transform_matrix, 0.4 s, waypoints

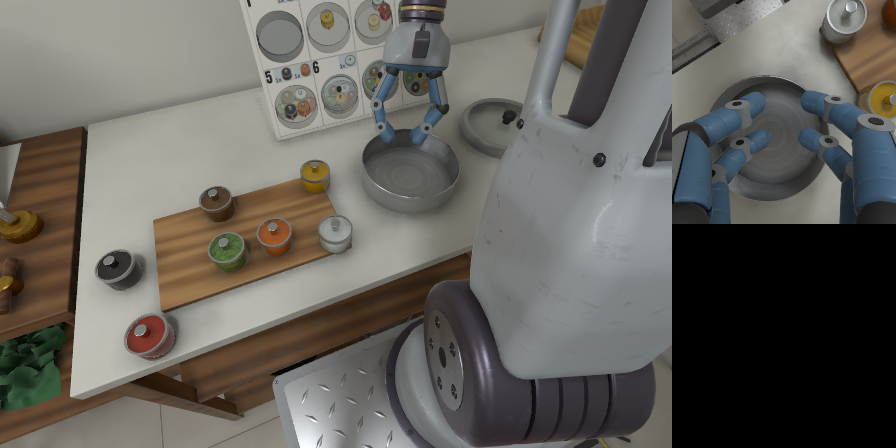R 647 -90 136, -38 22 -90, 50 87 -1, 28, tips 18 -22 146, 18 22 146, -18 20 146, -18 -21 146. Camera 303 163 472, 53 -21 -82, -37 -93 0
matrix: -0.776 0.501 -0.383 0.647 0.453 0.865 0.215 -0.090 0.439 -0.007 -0.898 0.136; gripper: 0.028; thumb: 0.018 -0.022 0.146; index: 0.018 0.022 0.146; middle: -0.018 0.020 0.146; ring: -0.018 -0.021 0.146

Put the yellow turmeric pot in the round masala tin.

matrix: -0.776 0.501 -0.383 0.685 0.452 0.865 0.217 0.044 0.440 -0.005 -0.898 0.115; middle: -0.018 0.022 0.146; ring: -0.018 -0.022 0.146
